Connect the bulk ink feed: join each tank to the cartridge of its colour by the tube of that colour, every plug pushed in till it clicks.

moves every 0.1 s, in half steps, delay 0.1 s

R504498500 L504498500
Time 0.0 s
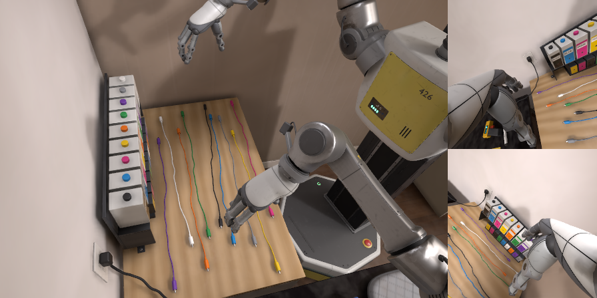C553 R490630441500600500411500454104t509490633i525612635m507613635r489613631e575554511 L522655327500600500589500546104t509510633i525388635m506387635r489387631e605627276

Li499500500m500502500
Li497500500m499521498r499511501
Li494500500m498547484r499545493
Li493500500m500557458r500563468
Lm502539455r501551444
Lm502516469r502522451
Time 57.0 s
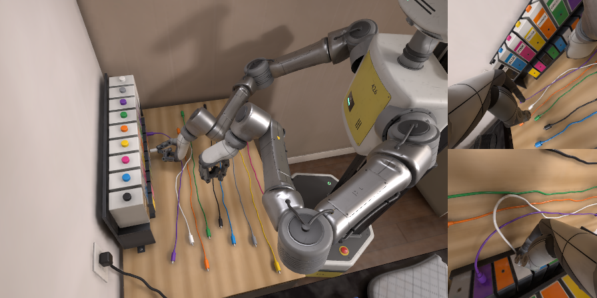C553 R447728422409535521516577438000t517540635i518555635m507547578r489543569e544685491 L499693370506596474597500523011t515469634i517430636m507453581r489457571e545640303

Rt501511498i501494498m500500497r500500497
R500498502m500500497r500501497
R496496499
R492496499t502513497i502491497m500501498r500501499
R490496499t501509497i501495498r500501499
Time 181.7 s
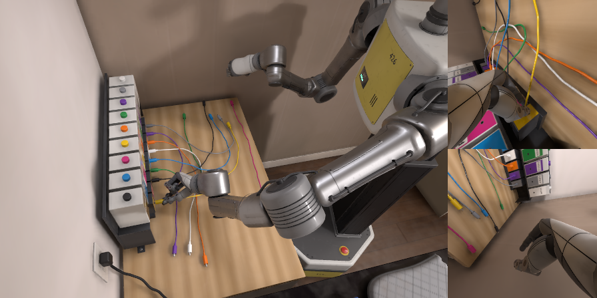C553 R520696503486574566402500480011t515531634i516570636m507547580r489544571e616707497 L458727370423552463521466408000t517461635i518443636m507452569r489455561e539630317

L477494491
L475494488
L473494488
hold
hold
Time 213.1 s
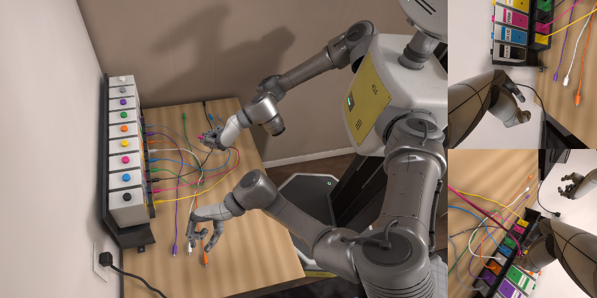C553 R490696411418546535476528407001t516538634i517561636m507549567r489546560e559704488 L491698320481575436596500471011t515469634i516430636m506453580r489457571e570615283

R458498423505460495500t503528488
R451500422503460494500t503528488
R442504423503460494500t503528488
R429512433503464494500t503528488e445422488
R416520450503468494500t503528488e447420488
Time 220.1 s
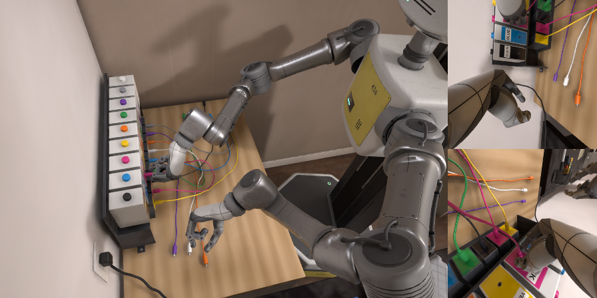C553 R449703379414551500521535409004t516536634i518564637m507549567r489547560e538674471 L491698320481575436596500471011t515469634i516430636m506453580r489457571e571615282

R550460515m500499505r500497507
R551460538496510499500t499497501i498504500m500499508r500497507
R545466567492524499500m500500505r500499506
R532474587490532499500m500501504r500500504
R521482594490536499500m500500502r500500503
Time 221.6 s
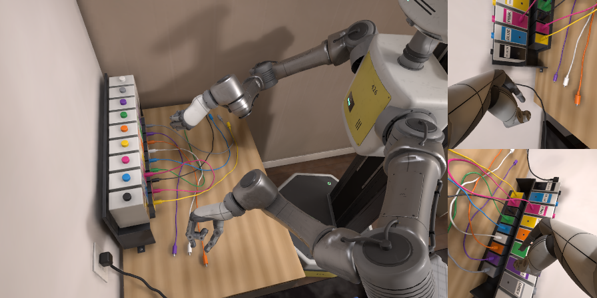C553 R465691429430557543457515411012t515531634i516571636m507547580r489544571e550693497 L491698320481575436596500471011t515469634i516430636m506453580r489457571e571615282

R501504579490538501500
R499506581490538501500
R499510581490538501500
R499514581490538499500
R499520581490538499500
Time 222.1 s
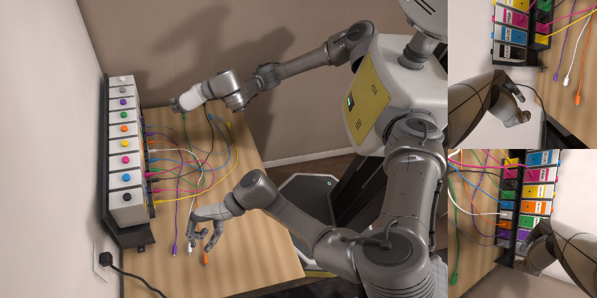C553 R465693452449563559428507431012t515531634i516571636m507547580r489544571e554697500 L491698320481575436596500471011t515469634i516430636m506453580r489457571e571615282

R499528581488538500500
R499542575490538501500
R501558565490538501500
R499574552490538499500
R498586540490536499500
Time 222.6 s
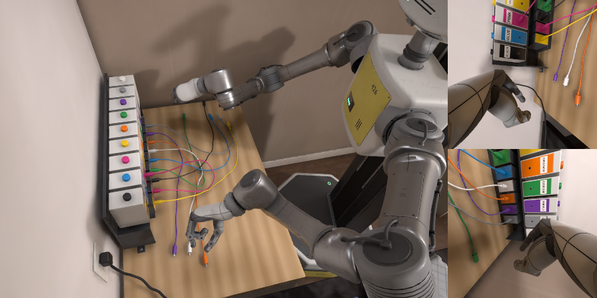C553 R465703471471569566409501458012t515531634i516571636m507547580r489544571e559702502 L491698320481575436596500471011t515469634i516430636m506453580r489457571e571615282

R498582528492530501500
R499570522494522501500
R500540512496512501500
hold
hold
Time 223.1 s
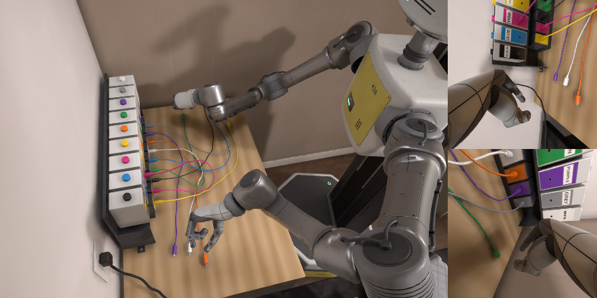C553 R465721478487574566402500481012t515531634i516571636m507547580r489544571e564708498 L491698320481575436596500471011t515469634i516430636m506453580r489457571e571615282

hold
hold
R502528498514502502500
R503556496528506504500
R503572494536506505500
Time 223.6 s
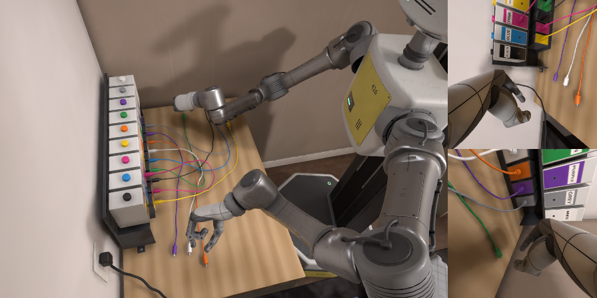C553 R465725478487570570402500482012t515531634i516571636m507547580r489544571e564708497 L491698320481575436596500471011t515469634i516430636m506453580r489457571e571615282

R501566494534506505500
R502558498522504503500e497500479
R502542500510502501500
R502522502
R502508500
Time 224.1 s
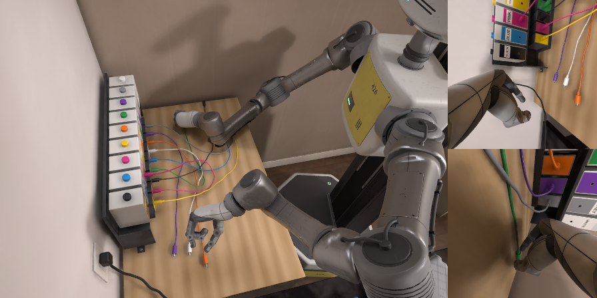C553 R465739478489554584401501486012t515531634i516571636m507547580r489544571e565709492 L491698320481575436596500471011t515469634i516430636m506453580r489457571e570614282

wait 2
Rt500502500i500497500
R502502502t501505500i501494500
Rt501505500i501493500
Rt501505500i501492499
Rt501504500i502490499
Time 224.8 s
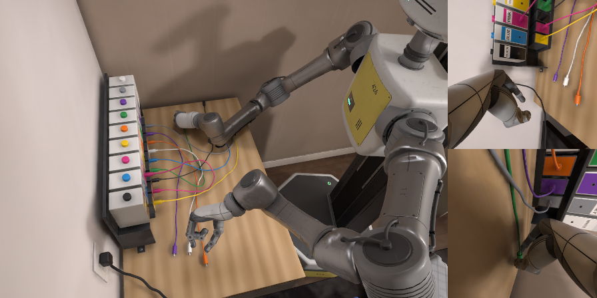C553 R465739478488554583401500486008t516534634i516569637m507547580r489544571e565709492 L491698320481575436596500471011t515469634i516430636m506453580r489457571e570614282

Rt501505500
Rt501505500i501491499
R504500503t501505498i502490497
R504488503t501515494i503480492m500500498r500500498
R502472500500498500500t503525489i506472487m500500496r500500497
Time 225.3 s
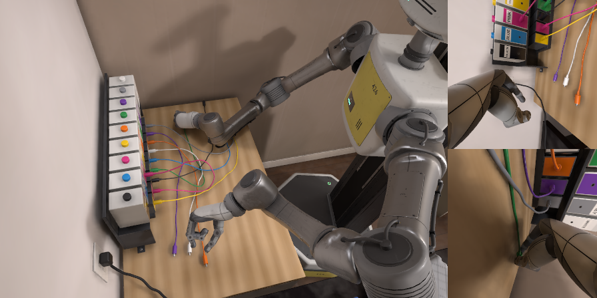C553 R465739477488554583401500486002t516537635i517564637m507548580r489544571e565709492 L491698320481575436596500471011t515469634i516430636m506453580r489457571e570615283

R501450496505492497500t503527489i505475489r500500497
R501436494511486492500t502518494i503484494m500500497r500500497
R501432492518480488500t501514496i502487496m500500497r500500497
R501432492520476487500t501514495m500500497r500500497
R501436492522472485500t501514495i502486495m500500497r500501497
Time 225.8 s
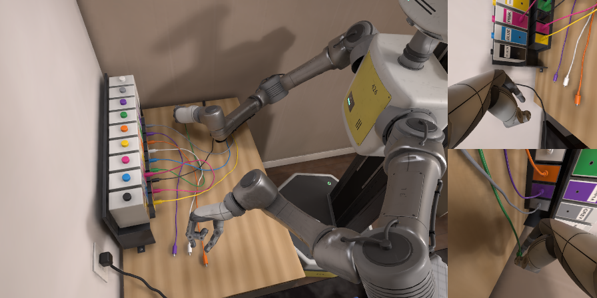C553 R464727476483549586403506477001t516537634i517562636m507548575r489544566e563707495 L491698320481575436596500471011t515469634i516430636m506453580r489457571e571614282

R501438490523472483500t501514496m500500497r500501497
R504444488523472483500t502515495i503484494m500500497r500501497e478472525
R504446484522472485500t501514496i502486495m500500497
R507450483522472485500t502516495i503485494m500500497r500501498
R505452477522474485500t501514496i502486495m500501498
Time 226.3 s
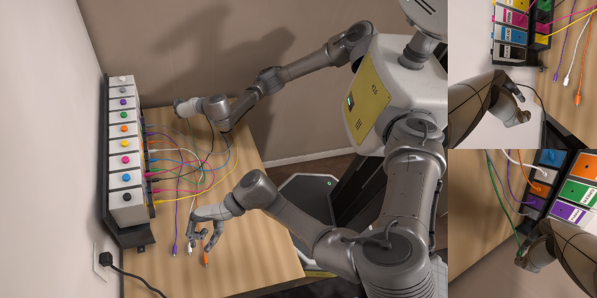C553 R464712473467535588413526457001t516537634i517562636m507548570r489545561e559701502 L491698320481575436596500471011t515469634i516430636m506453580r489457571e571615282

R508458471523474483500t501514496r500501499
R509464467523472483500t501514496
R511470463523472483500t502514496
R512474461522472485500t502514496
R512478457522472485500t502514496
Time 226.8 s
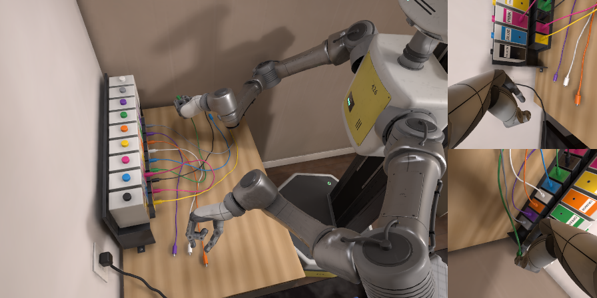C553 R465701465450523583431547445002t516538634i517562636m507549568r489546560e554696504 L491698320481575436596500471011t515469634i516430636m506453580r489457571e571615282

R512484457520472485500t502514496
R513486453520472485500t502514495
R512490455523472483500t502515495i503484494
R513492453523472483500t502514496i503485495
R511496453522474485500t502515495i503484494
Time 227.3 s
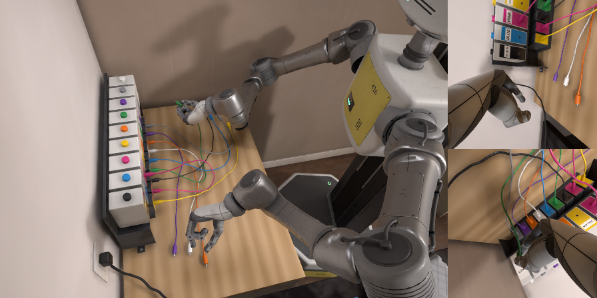C553 R467697454434516573451565442002t516538634i517562636m507549568r489546560e550691502 L491698320481575436596500471011t515469634i516430636m506453580r489457571e571615282

R507494451522472485500t502518494i503481493
R505496452523472483500t503521492i503478491
R499496451521472483500t503523491i504476490
R493502452521472483500t504526489i505474488
R480504455520472485500t504528488i506471487
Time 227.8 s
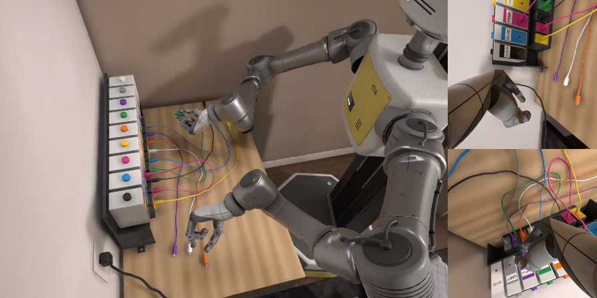C553 R468697439418512556478583449001t517538634i517562636m507549568r489546560e545685498 L491698320481575436596500471011t515469634i516430636m506453580r489457571e571615282

R469510461522472485500t504528488i506471486
R455514473522472485500t504527488
R446518484520472485500t504527488
R437520489516476486500t504527488
R431520488512482490500t504527488
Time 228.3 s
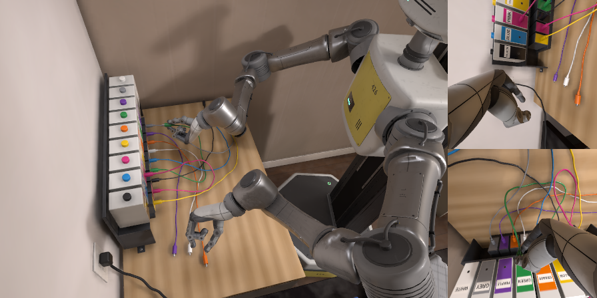C553 R459699430409514540498593463001t517539634i517562636m507549568r489546560e540677492 L491698320481575436596500471011t515469634i516430636m506453580r489457571e570615282

R437514489t504527489
R447508490502496498500t504527489
R470502496t504527489
Rt504528488
Rt503525490i505474489
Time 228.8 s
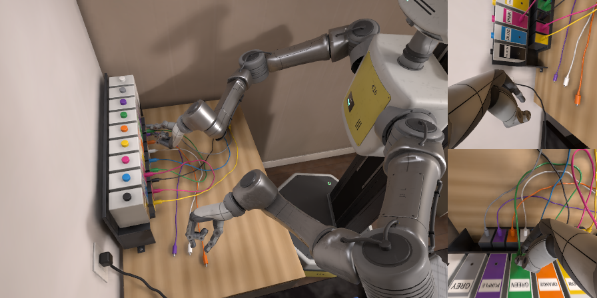C553 R443704426407517532508595471001t517539634i517562636m507549568r489546560e537671484 L491698320481575436596500471011t515469634i516430636m506453580r489457571e571614282

Rt502516495i503483494m500500499
R502498502t502513496i503486495
R496498499498500502500t502513496
R490498497t502513496
R488498496i501486495
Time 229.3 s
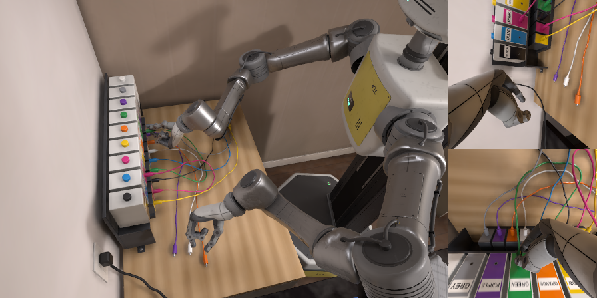C553 R443704426407517531508595470002t516538634i518562636m507549567r489546560e537672484 L491698320481575436596500471011t515469634i516430636m506453580r489457571e571614282

R490498497
R492498499
R490496501
Rt503517494i503483494
Rt503519493i503480492m500500501
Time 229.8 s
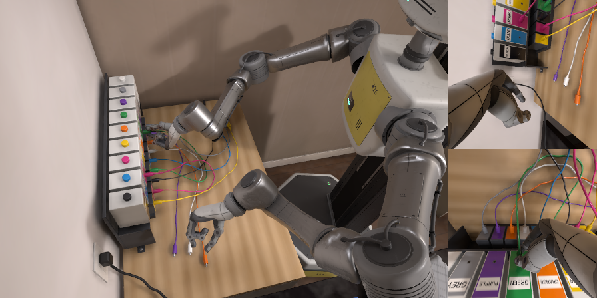C553 R440704425407517531507595470001t516538634i517562636m507549567r489546560e536671482 L491698320481575436596500471011t515469634i516430636m506453580r489457571e571615282

Rt503522492i504478491
Rt504524490i505475489
Rt504529487i506470485
Rt505534484i507465482
Rt505534483i507464481
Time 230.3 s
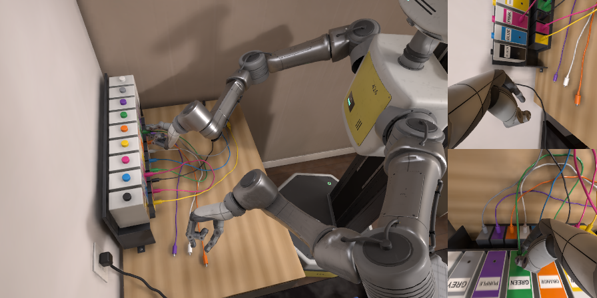C553 R440704425407517531507595470000t517539634i517562636m507549568r489546560e536671482 L491698320481575436596500471011t515469634i516430636m506453580r489457571e570615283

Rt505534483
Rt505534484i507464481
R494496501t505534484
R488496500t505534483
R486496502t505534483
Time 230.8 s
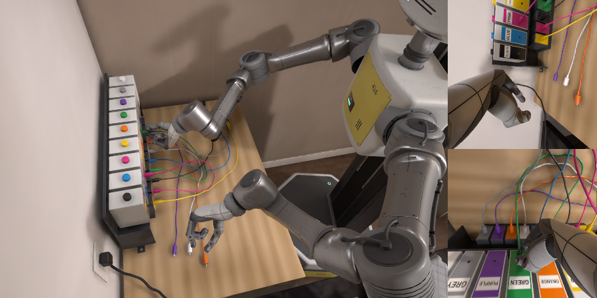C553 R440704425407517531507595470000t517539634i517562636m507549568r489546560e536671482 L491698320481575436596500471011t515469634i516430636m506453580r489457571e570615283

R484494502t505534484
R480494501t505533484
R478494501t504533484i507463480
Rt504533484
Rt504533484
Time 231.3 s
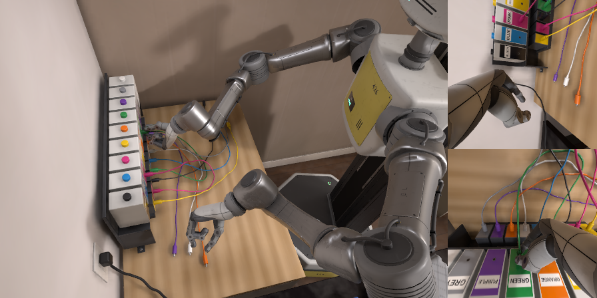C553 R438703425407517531507595470000t517540633i518562636m507549568r489546560e536670480 L491698320480575436596500471011t515469634i516430636m506453580r489457571e570615283

Rt504533484
Rt504533484
Rt504533484
R490498503t504533484
R495498503t504533484
R499500504t504533484
R506500503t504534484
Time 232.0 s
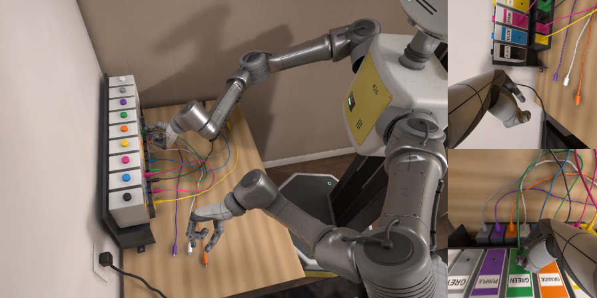C553 R438703425407517531507595470000t517539634i518562636m507549568r489546560e536670480 L491698320481575436596500471011t515469634i516430636m506453580r489457571e570615283

Rt504534484
Rt504534483
R504498503t504535483
Rt504533485i506466482m500500499
Rt502523491i504476489
R502498502t501509497i501490497
Rt500500499i501500500m500500501
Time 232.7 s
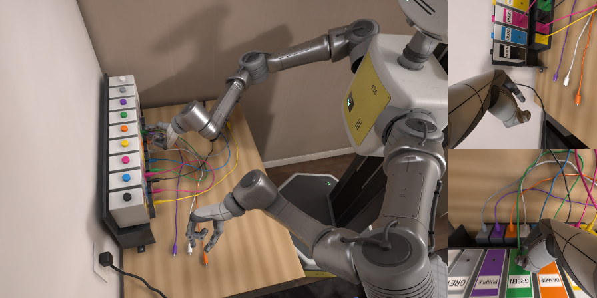C553 R438704425406517531507595470001t517538634i518562636m507549568r489546560e536670481 L491698320481575436596500471011t515469634i516430636m506453580r489457571e570615282

Rt500500499i500501500
Rt500500499
R514492498t500501500i500500499
R529488492t500499500i500502499
R548482489496502501500t499495500i499506499m500500502r500499503
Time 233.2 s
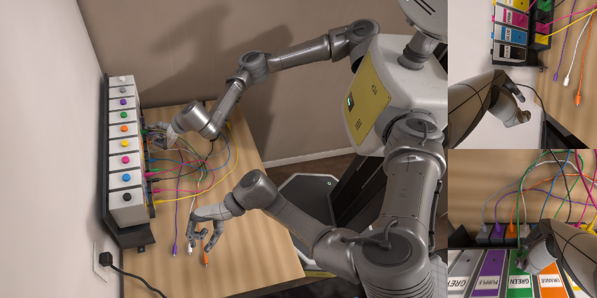C553 R439703424406517531507595470004t516536633i517564636m507549568r489546560e536670481 L491698320481575436596500471011t515469634i516430636m506453580r489457571e571614282

R564478489492508501500i499508500m500497505r500499506
R573480500485516504500i499505500m499499504r500499506
R575484513477524507500t500499501m499497505r500499506
R570488530473528508500i500499500m500498504r500499505
R563492539471530508500m500499504r500499504
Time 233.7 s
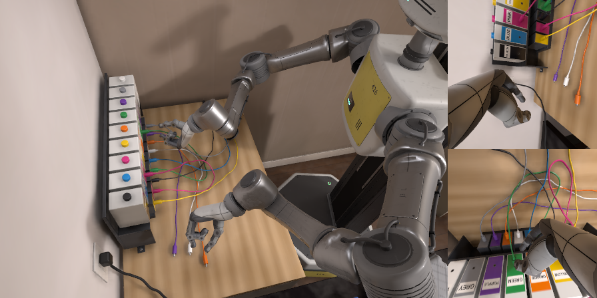C553 R454699424409518538501592460012t515531634i517571635m507547573r489545567e538675487 L491698320481575436596500471011t515469634i516430636m506453580r489457571e571614282

R554496544471530508500
R550498546471530508500m500501502
R546500545473530508500m500501502
R544498545473528508500
R542498544473528508500m500501502
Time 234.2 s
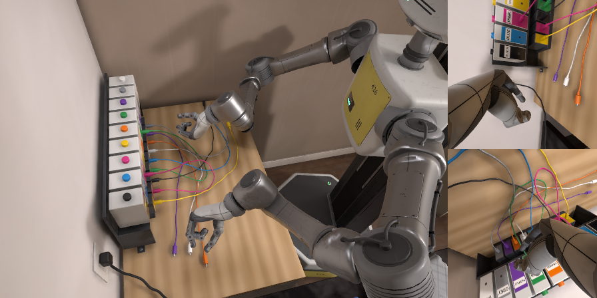C553 R467698434418524552485579441011t515531634i517571635m507546578r489544571e546686496 L491698320481575436596500471011t515469634i516430636m506453580r489457571e571615282

R540500546471530508500
R538500546471530506500
R538502546473528506500e531530521
R538502544473528508500e533530521
R538502546473530508500
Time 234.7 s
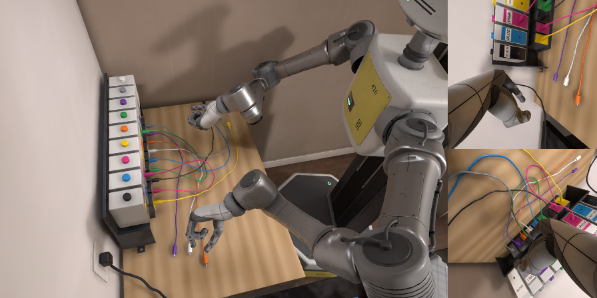C553 R479699446432535565463559429011t515531634i517571635m507547580r489544571e554696502 L491698320481575436596500471011t515469634i516430636m506453580r489457571e571614282

R538506546473530508500
R536508546473528508500
R536510546473528508500
R538512546473528508500
R538518546473528508500
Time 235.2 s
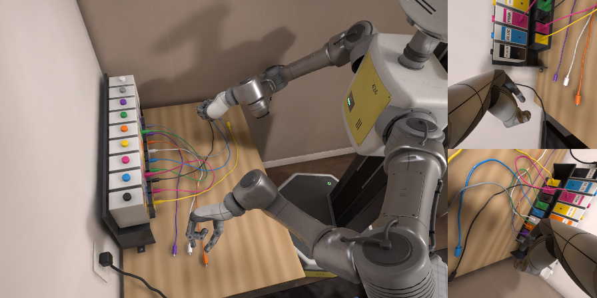C553 R489702458447548569441537428011t515531634i517570635m507547580r489544571e565705507 L491698320481575436596500471011t515469634i516430636m506453580r489457571e570614282

R536524546473528506500
R536530544473528506500
R534536543473528508500
R534544543473530508500
R534548543473528508500
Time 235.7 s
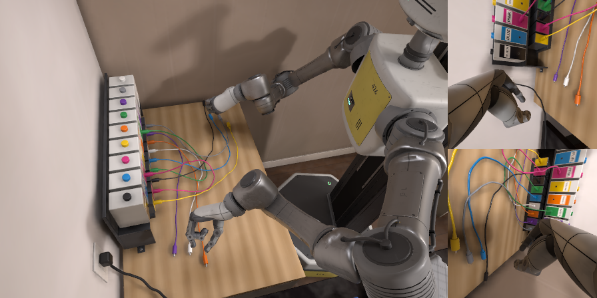C553 R498709469460563567423516439011t515531634i517570635m507547580r489544571e580715510 L491698320481575436596500471011t515469634i516430636m506453580r489457571e570614282

R534552541473526506500
R531550539477524507500
R521534525485516504500
R510514512
hold
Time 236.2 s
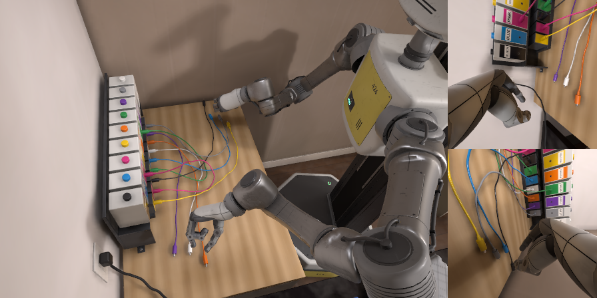C553 R506722478470575559411500455011t515531634i517570635m507547580r489544571e598723512 L491698320481575436596500471011t515469634i516430636m506453580r489457571e570614282

hold
R502526498513502506500
R503552494526504514500
R503568492534506517500
R505566495532504515500e516508498
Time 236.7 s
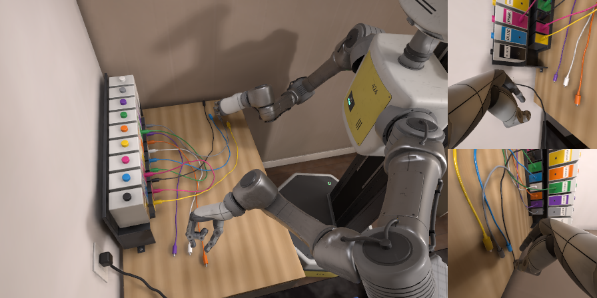C553 R506727478468568566410500457011t515531634i517570635m507547580r489544571e600724512 L491698320481575436596500471011t515469634i516430636m506453580r489457571e570614283

R502558498521502509500e512504502
R502544500509500505500e508502501
R502524500
R504508501500500500500
R502500502
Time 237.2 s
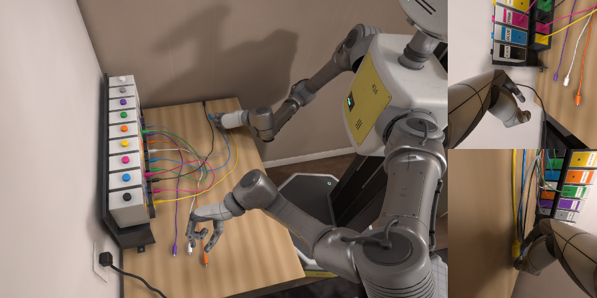C553 R506739477465554577409500459011t515531634i517570635m507547580r489544571e604726511 L491698320481575436596500471011t515469634i516430636m506453580r489457571e570615283

Ri500499500
Rt501502500i500498500
R502502502t501505500i500495500
Rt501505500
Rt501506500i501494500
Rt501507500i501493500
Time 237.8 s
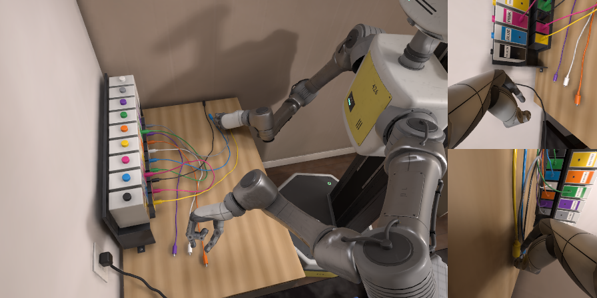C553 R506739477465554577409500459008t516533635i516568636m507547580r489544571e604726511 L491698320481575436596500471011t515469634i516430636m506453580r489457571e570615283

Rt501507499i501493499
Rt501508499i501491499
Ri501494499
R502502502t501513496i502487496m500500499r500500499
R505490505t503524491i504478491m500500497r500500497
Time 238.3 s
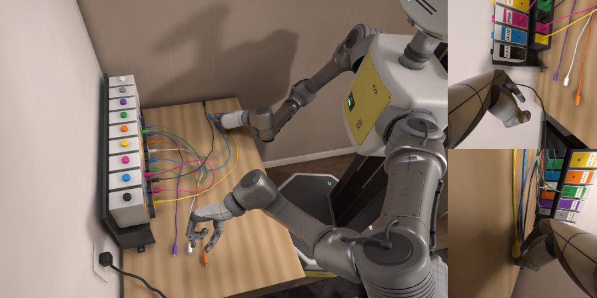C553 R506739477465554577409500459002t516537636i517563637m507547580r489544571e604726511 L491698320481575436596500471011t515469634i516430636m506453580r489457571e570615283

R508472503t504531486i506470485m500500496
R506446499507498495500t503527489i505474488r500500497
R503430492516496490500t502518494i503482493m500500497r500500497
R498424488523494483500t502516495i503485494m500500497r500500497
R494422485529492480500t502516494m500500497r500500497e424476479
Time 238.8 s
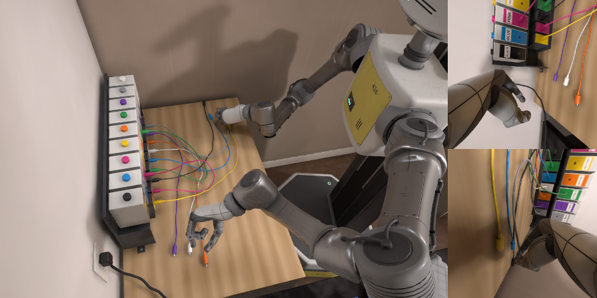C553 R507728477466550580410507457000t516538635i517562636m507547575r489544566e600725510 L491698320481575436596500471011t515469634i516430636m506453580r489457571e570615283

R492424485531490478500t502519493i503481493m500500497r500501497e418472480
R490428484532490476500t502522492i503478491m500500497r500501497e420468478
R486434482532488476500t502524491i504476490m500500497r500501497
R481438479531486478500t503527489i505473488m500500497r500501498e436472467
R473448478531484478500t503525490i505475489m500501497e452486451
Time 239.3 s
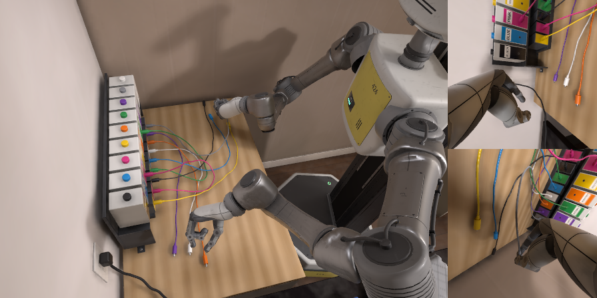C553 R504709472466533588419537455000t517539635i518562636m507547570r489545561e582718505 L491698320481575436596500471011t515469634i516430636m506453580r489457571e570614283

R465452475529482480500t502521492i503479491r499502499e464494440
R459462474529480480500t502524491i504476490m500501499e472494439
R457470474529478482500t503527489i504473488e468486455
R455478473529478482500t504529488i502471486
R453484473527476482500t504529488
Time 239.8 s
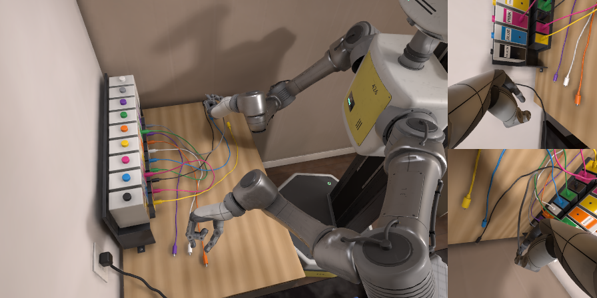C553 R493699466455517588436562455000t517539634i519562636m507548568r488547560e572715492 L491698320481575436596500471011t515469634i516430636m506453580r489457571e570614283

R449488473525474481500t504529487
R449492475525472483500t504529487
R449494477523472483500t504529487
R449496478523470483500t504529488
R448498482521470483500t504529488
